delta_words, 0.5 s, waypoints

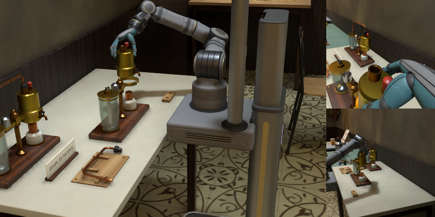R -161 482 1639, 8 83 -56, -99 -1 -16, 63, tips 13 4 105, 20 79 106, 6 79 106. Base. Camera 733, -1 40 92, 100 3 0

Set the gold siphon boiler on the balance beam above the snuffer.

R right 6 down 10 near 2 ccw 3 tipright 1 close 15t502517499i499492501m500494500 B500500500
